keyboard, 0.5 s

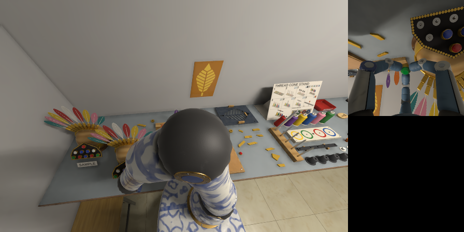R -145 627 241, -1 82 57, -82 -33 46, 16, tips 0 -17 131, 14 8 131, -13 7 131. Base. Camera 1609, 0 74 67, 100 0 0

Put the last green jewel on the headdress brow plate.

> a32 f52 s57 i14 q8 l2 x15
